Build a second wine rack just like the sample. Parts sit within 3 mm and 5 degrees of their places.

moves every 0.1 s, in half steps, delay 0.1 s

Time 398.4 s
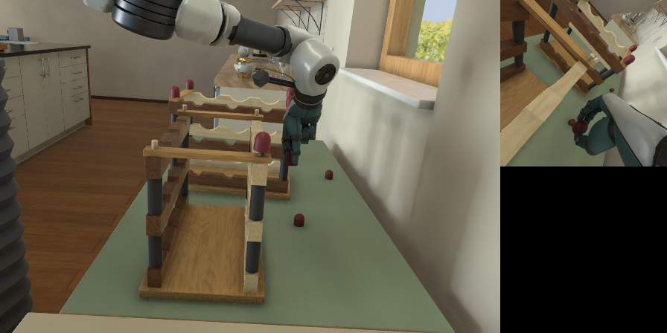C519 R527562466505599488490512599019t515530624i524565625m506563625r491538559l479539553e458490417

R478394553505470501500
R471396545507468503500
R460406538507466503500
R447426532506464506500
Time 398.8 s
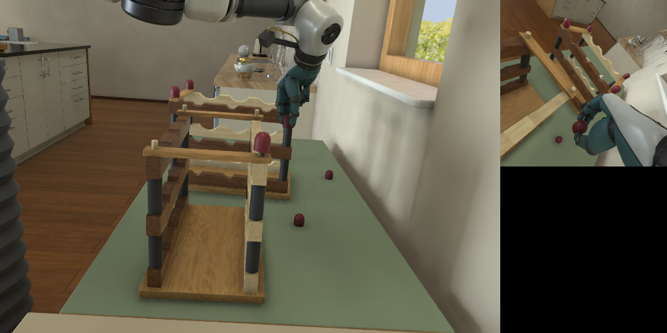C519 R523543476507600493470508595019t515530624i524565625m506563625r491538559l479539553e460485420

R437446531504462507500
R436462529505464509500
R440470524504466507500
R450476518504472507500
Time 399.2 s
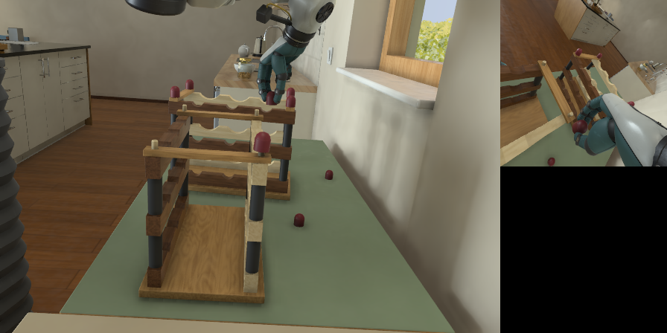C519 R513533482504600498447504585019t515530624i524565625m506563625r491538559l479539553e461481420

R459482513503478505500
R470486508502486503500
R481490504501492502500
hold
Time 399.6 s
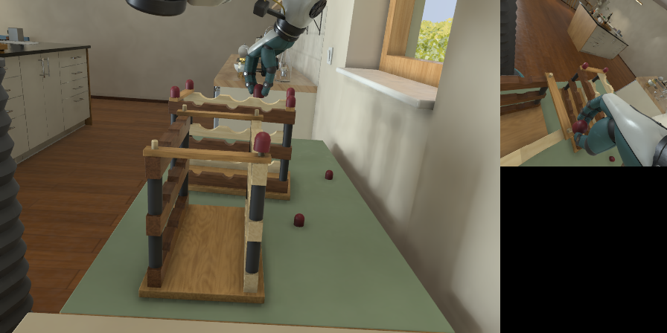C519 R506530485501600500436501577019t515530624i524565625m506563625r491538559l479539553e461481420

R493496500
hold
hold
hold
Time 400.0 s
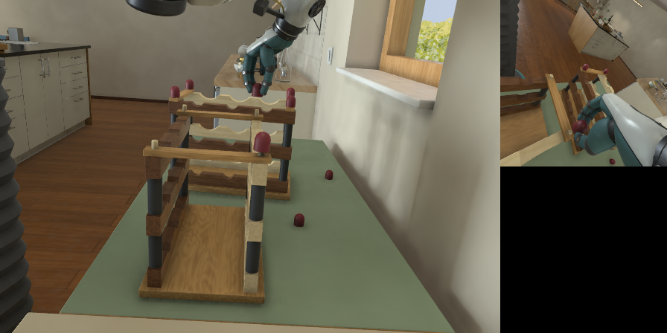C519 R506530485500600500436500577019t515530624i524565625m506563625r491538559l479539553e461481420

hold
hold
R498498497
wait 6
R495508499501500497500
R496520498502500496500
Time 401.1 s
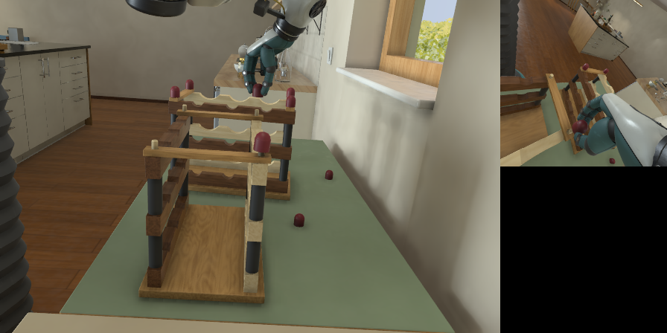C519 R506530485500600500436500577019t515530624i524565625m506563625r491538559l479539553e461481421

R496526498
R496526498503500498500
R495520499
R495514499
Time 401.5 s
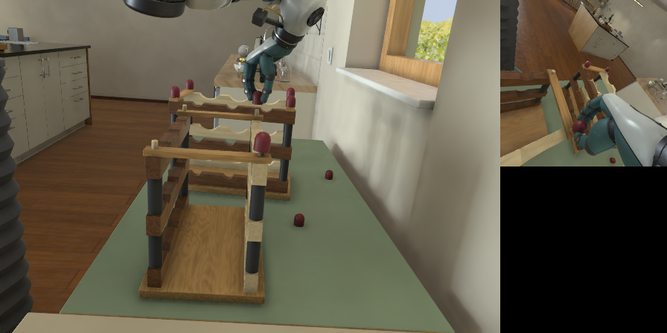C519 R506535485502600501436500576019t515530624i524565625m506563625r491538559l479539553e460482419

R495510499
R495512499
R495512499
R495510499
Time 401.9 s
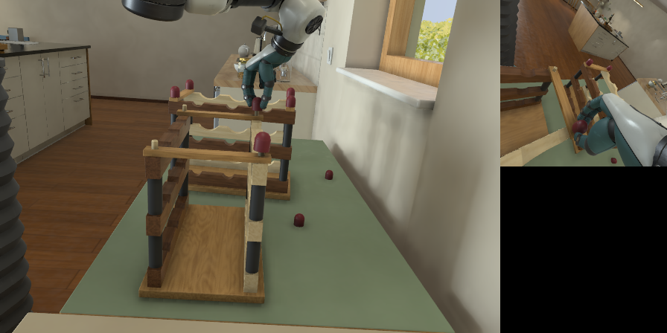C519 R506539485502600502436500576019t515530624i524565625m506563625r491538559l479539553e460484419

R495510499
R497508499
R497506499
hold
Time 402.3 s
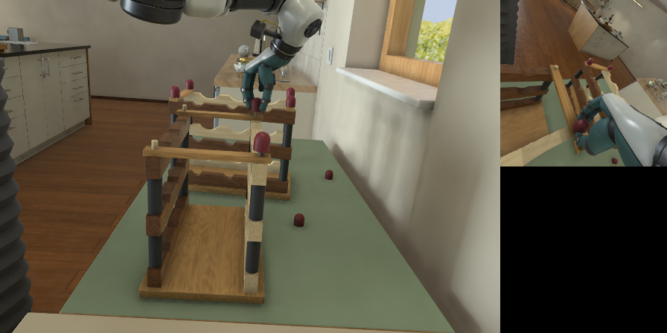C519 R506540485502600502436500576019t515530624i524565625m506563625r491538559l479539553e460485420

hold
hold
R497498499
R498496501
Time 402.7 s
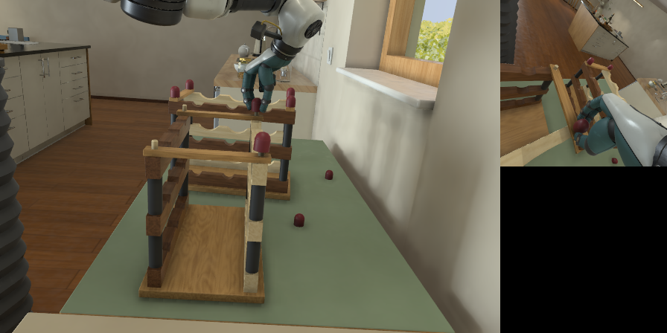C519 R506540485502600502436500576019t515530624i524565625m506563625r491538559l479539553e460485420

R496496500
R491496501
R490498499
R491500496
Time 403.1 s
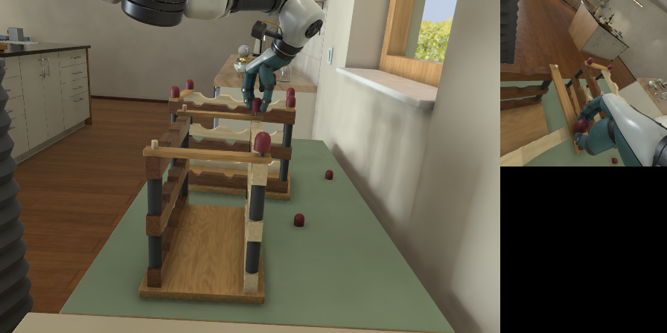C519 R506540485502600502436500577019t515530624i524565625m506563625r491538559l479539553e460485420

R497500495
R500502496
R500504500
R498504501
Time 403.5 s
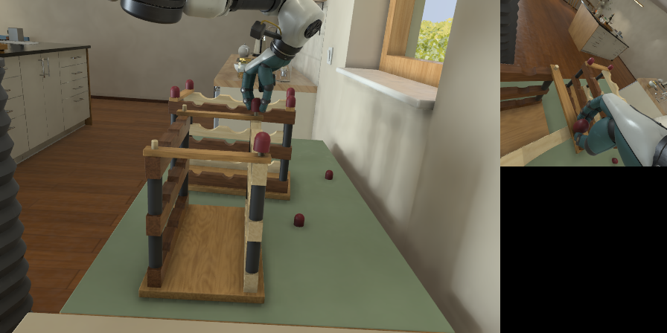C519 R506540485502600502436500576019t515530624i524565625m506563625r491538559l479539553e460484420

hold
R495504499
R495504499
hold
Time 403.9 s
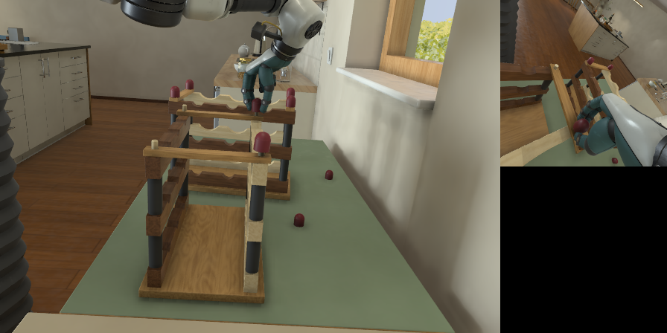C519 R506541485502600502436500576018t515530624i524565625m506563625r491538559l479539553e460485420

R495502499
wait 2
R495498499t501505498i499497499m500498499
Rt501500500i500499500m500499500
R497496499t500498500i500502500m500502500
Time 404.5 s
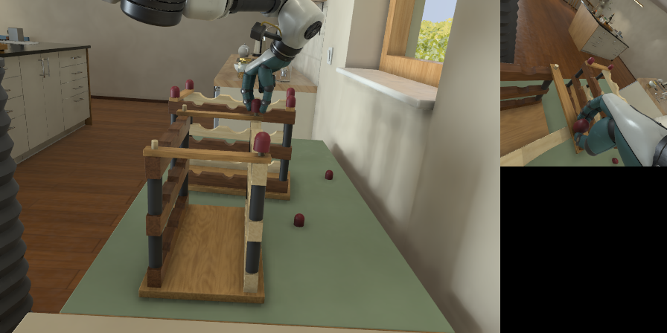C519 R506541485502600502436500576019t515529624i524565625m506563625r491538559l479539553e460485420

Rt500496500i500504500m500505500
R496490500t500492500i500509500m500510500r500500502l500500502
R495484499m500509500r500501504
R495470499i500504500r500500503l500500504
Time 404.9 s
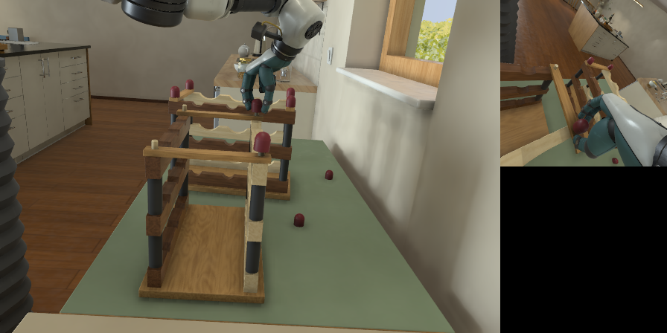C519 R506540485502600502436500576033t515523624i524572625m506570625r491538560l479539554e460485420

R498458497r499502504
R514446496501510497500r499501503l500500503
R535444496504522495500r499501503
R553458492506532494500l500500502
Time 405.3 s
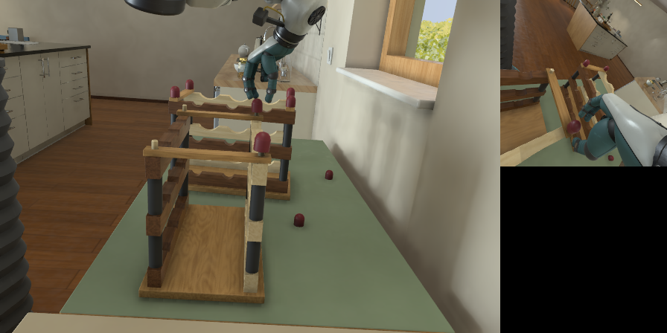C519 R508532485503600502439500579038t515520624i524574625m506574625r490539565l479539558e461481419

R562484487506536494500r500501501
R557514482502534496500
R545536482501532497500
R530544487501526497500
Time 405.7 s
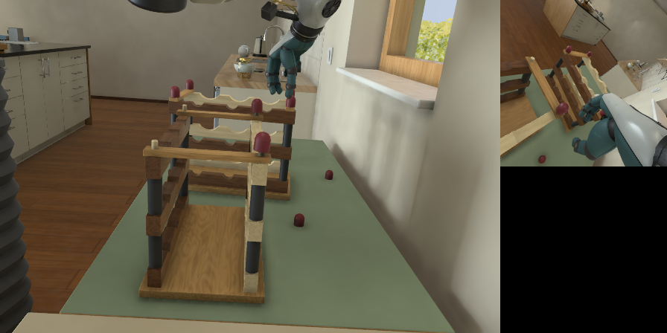C519 R520531483507600504458499591039t515520624i524574625m506574625r490540566l478539560e461480420

R519540489499520498500
R505522492
R498508497
hold
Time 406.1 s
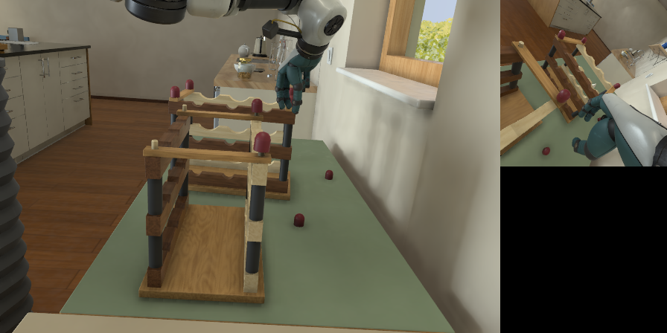C519 R525538481507600503468500595039t515520624i524574625m506574625r490540566l478539560e460484422

hold
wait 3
R492496498
hold
hold
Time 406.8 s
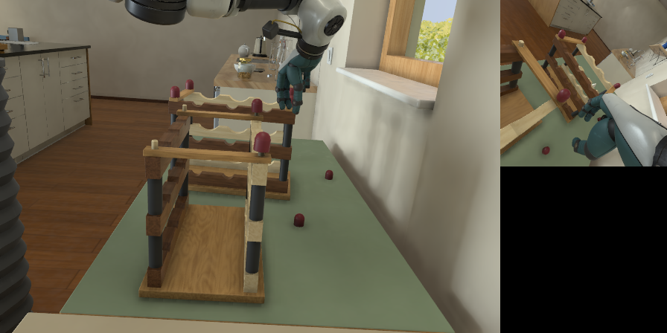C519 R525538481507600503468500595039t515520624i524574625m506574625r490540566l478539560e460484422

hold
hold
B506495501
B515486503
B526476504
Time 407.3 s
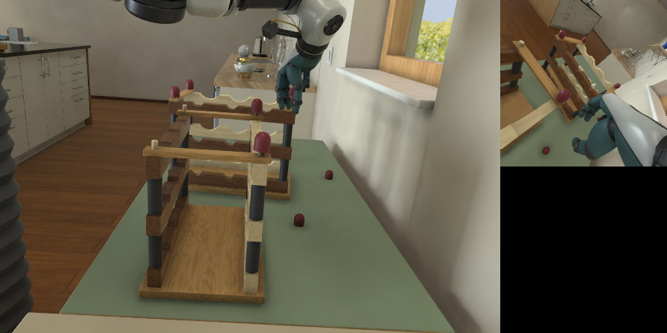C519 R525538481508600503468500595039t515520624i524574625m506574625r490540566l478539560e461484422

B535467506
B541462507
B543460508
B542462507
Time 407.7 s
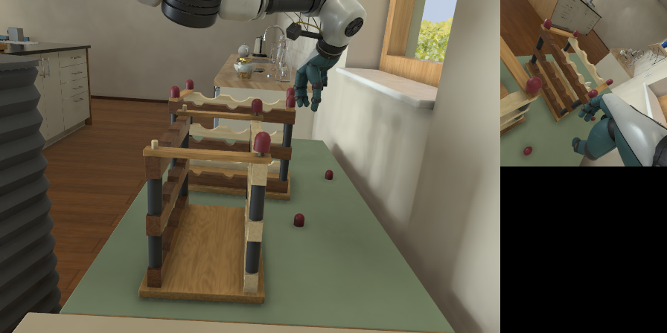C519 R540539494508600503467500594039t515520624i524574625m506574625r490540566l478539560e477485436

B538465506
B530472505
B520481504
B509491502
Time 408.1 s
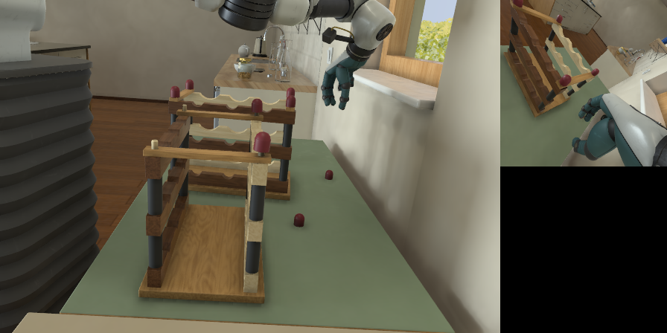C519 R559539511507600503465500594039t515520624i524574625m506574625r490540566l478539560e496483448

hold
hold
R486492492
R492500498
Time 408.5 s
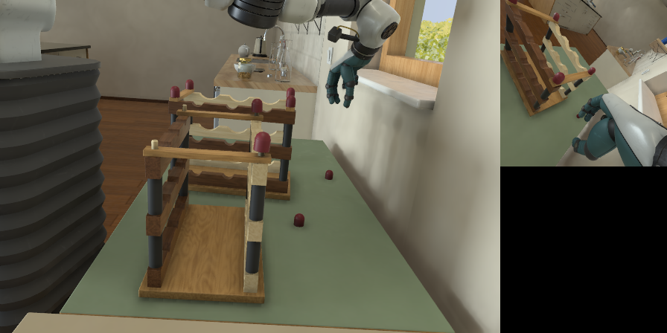C519 R560538513508600503464500593039t515520624i524574625m506574625r490540566l478539560e499483450

hold
R501502502
hold
hold
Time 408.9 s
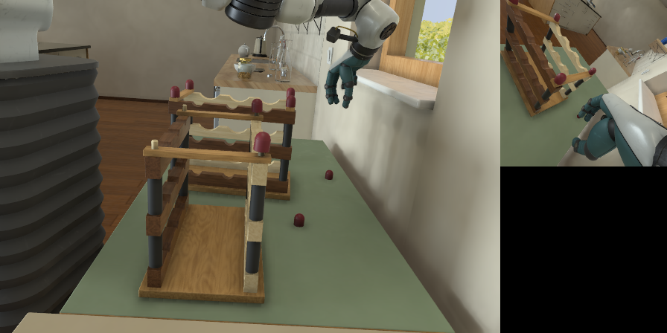C519 R560539513507600503464500593039t515520624i524574625m506574625r490540566l478539560e498483451

hold
hold
R488518488500502500500
R485542479499502503500
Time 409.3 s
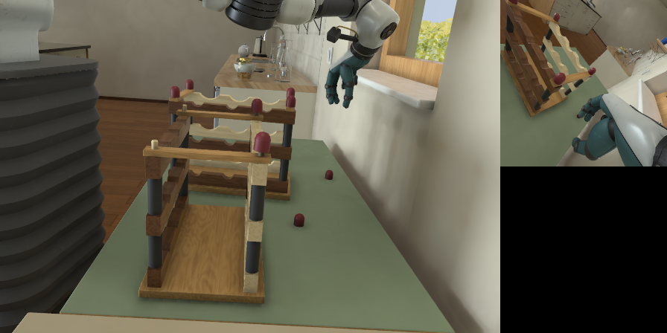C519 R560538513507600503464500593039t515520624i524574625m506574625r490540566l478539560e498484451

R479570464498504504500
R473586455498506504500
R467598445498508504500
R464598443498510504500
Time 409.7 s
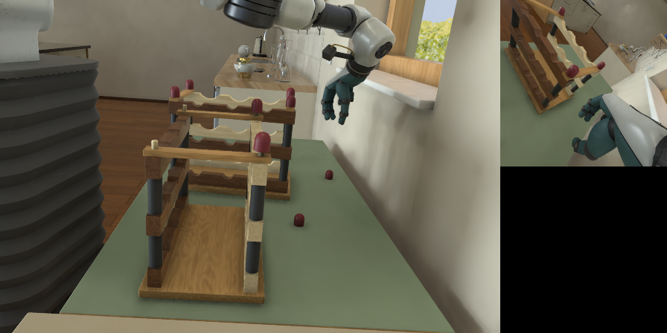C519 R557551507505600502467500594039t515520624i524574625m506574625r490540566l478539560e498484446

R458598441499510505500
R455596440500510504500
R451596441500510504500
R450592439499510503500
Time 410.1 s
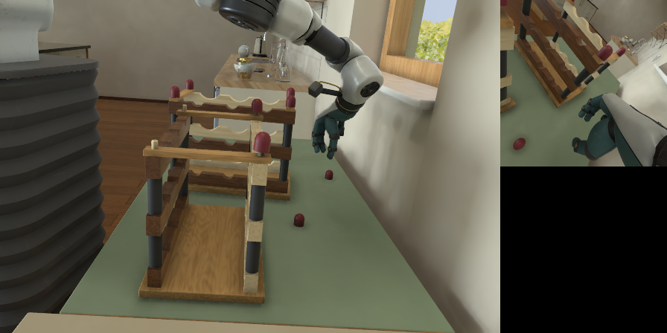C519 R550571496502600501473500596039t515520624i524574625m506574625r490540566l478539560e497485439

R449584442499508503500
R451572445498508501500
R458556457498508501500
R466544467500506500500
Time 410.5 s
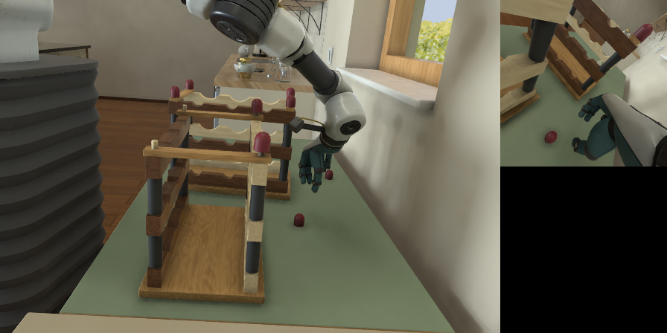C519 R542588485500600500479500598039t515520624i524574625m506574625r490540566l478539560e494490434

R476526479500504500500
R484514489
R491502496
hold
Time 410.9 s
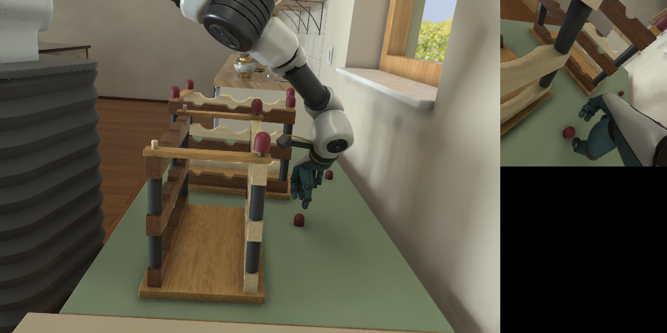C519 R537595480500600500482500598039t515520624i524574625m506574625r490540566l478539560e492492431

hold
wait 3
R500494504
hold
R499494503
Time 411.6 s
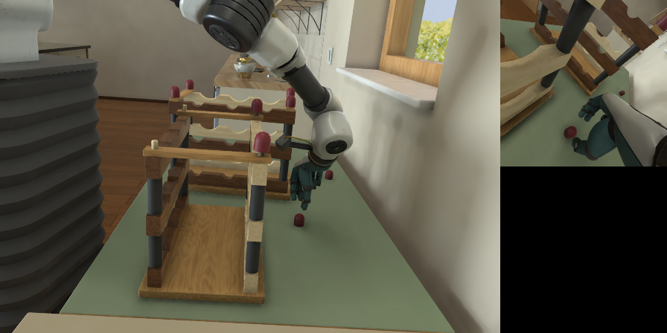C519 R537596479500600500482500598039t515520624i524574625m506574625r490540566l478539560e492492431

hold
hold
R498510501
R498528501
R498542501
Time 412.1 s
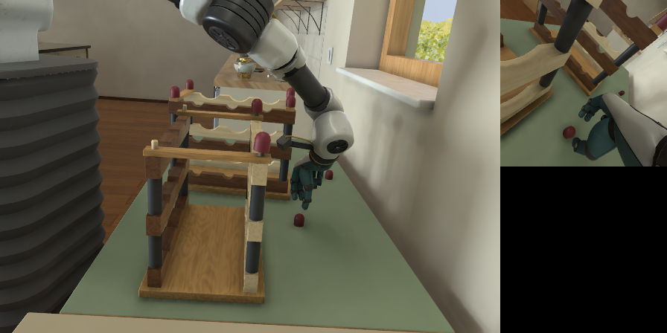C519 R537596480500600500482500598039t515520624i524574625m506574625r490540566l478539560e492494431

R498544501
R497538502
R495528503
R497516502
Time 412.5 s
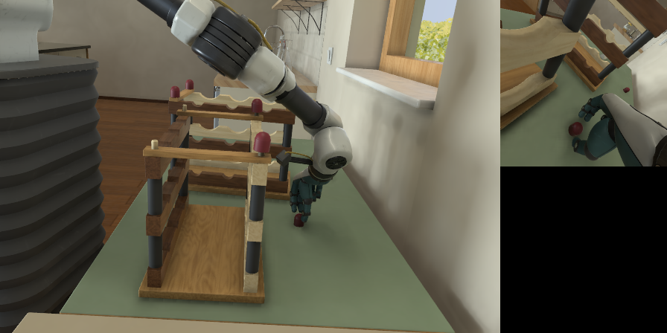C519 R538605480500600500482500598039t515520624i524574625m506574625r490540566l478539560e487506435

R496508500
R496502500
hold
hold
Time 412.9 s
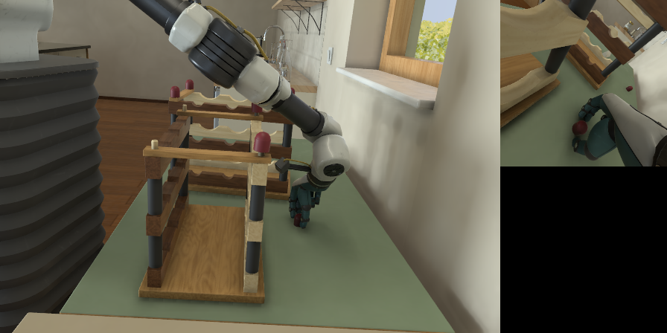C519 R537608480500600500482500598039t515520624i524574625m506574625r490540566l478539560e486509438

hold
Rt500504500i500496500m500496500
hold
Rt500504500i500496500
Rt500503500i500496500m500496500
